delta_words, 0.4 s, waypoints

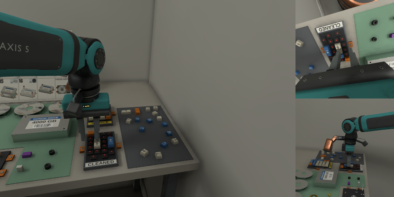R -140 335 420, 0 100 0, -97 0 -24, 25. Camera 379, 3 45 89, 100 -7 0

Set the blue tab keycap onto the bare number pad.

R right 31 up 9 away 10 tipaway 0 open 31
